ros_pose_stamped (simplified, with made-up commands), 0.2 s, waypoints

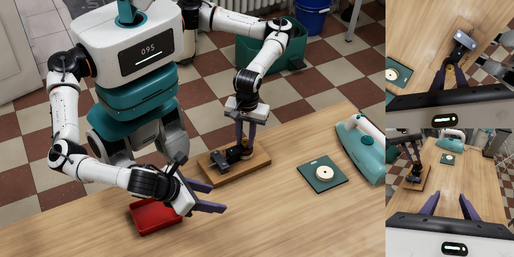R 625 -130 1060, 13 69 -71, 98 -18 0, 62. L 455 141 952, 0 0 -100, -87 -50 0, 27. Base. Camera 1206 -596 2078, -57 41 -71, 61 79 -4
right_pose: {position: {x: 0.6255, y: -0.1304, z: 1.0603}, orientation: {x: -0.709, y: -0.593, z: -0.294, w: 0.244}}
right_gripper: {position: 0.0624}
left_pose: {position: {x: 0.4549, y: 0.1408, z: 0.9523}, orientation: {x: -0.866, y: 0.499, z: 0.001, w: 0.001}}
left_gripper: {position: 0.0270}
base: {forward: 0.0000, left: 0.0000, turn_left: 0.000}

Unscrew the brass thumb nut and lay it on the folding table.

right_pose: {position: {x: 0.6247, y: -0.1305, z: 1.0607}, orientation: {x: -0.712, y: -0.591, z: -0.291, w: 0.243}}
left_pose: {position: {x: 0.4548, y: 0.1406, z: 0.9526}, orientation: {x: -0.926, y: 0.377, z: 0.001, w: 0.001}}
left_gripper: {position: 0.0002}
